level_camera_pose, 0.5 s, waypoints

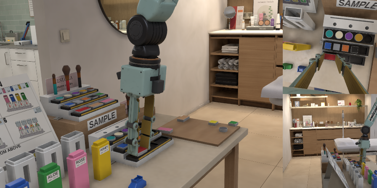R -26 400 968, -11 99 -1, 58 7 81, 50. Camera 455, -1 25 97, 100 5 0
R493600492489599499558507581050

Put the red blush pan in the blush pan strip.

R493601492496600495559506581065
